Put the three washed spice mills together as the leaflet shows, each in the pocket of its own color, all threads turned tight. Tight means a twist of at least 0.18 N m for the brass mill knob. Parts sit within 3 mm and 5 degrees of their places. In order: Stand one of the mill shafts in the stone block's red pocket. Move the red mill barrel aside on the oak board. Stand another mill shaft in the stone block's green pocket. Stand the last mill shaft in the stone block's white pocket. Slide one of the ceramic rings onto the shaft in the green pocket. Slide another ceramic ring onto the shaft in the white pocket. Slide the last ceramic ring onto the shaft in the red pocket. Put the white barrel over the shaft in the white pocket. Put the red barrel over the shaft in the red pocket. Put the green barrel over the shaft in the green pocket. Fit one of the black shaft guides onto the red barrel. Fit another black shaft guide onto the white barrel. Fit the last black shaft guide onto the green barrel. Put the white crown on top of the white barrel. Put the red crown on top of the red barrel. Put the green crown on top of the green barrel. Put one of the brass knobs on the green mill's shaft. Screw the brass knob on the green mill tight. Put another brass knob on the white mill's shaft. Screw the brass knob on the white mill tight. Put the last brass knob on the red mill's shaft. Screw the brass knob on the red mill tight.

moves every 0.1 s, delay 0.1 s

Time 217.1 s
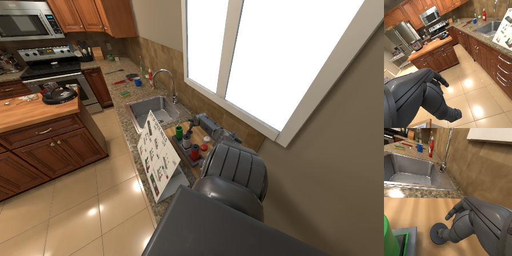C542 R493658427463593503507500600012t512522604i513557605m505536562r492534556l482533550e533598335 L375590187518597518571500430037t512495604i513427606m505463562r491466555l482467550e436565112 E435542

hold
R501504499
R500508499
R500514498
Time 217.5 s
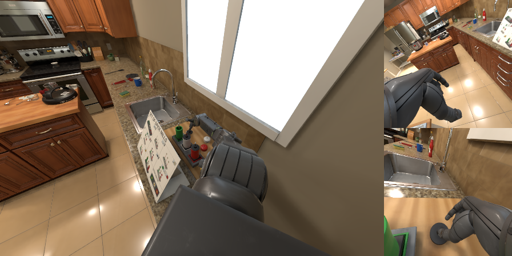C542 R493659427463593503507500600012t512522604i513557605m505536562r492534556l482533550e533598335 L375590187518597518571500430037t512495604i513427606m505463562r491466555l482467550e436565112 E435542

R500517499
R500517499
R500514499
hold
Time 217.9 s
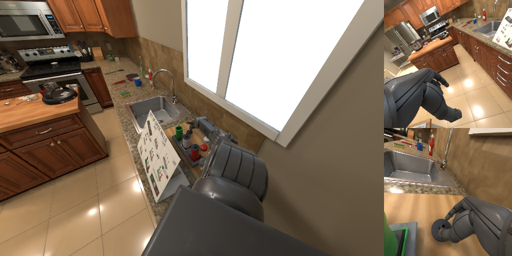C542 R493664427463593503507500600012t512522604i513557605m505536562r492534556l482533550e529599335 L375590187518597518571500430037t512495604i513427606m505463562r491466555l482467550e436565112 E435542

hold
R501501499
hold
hold
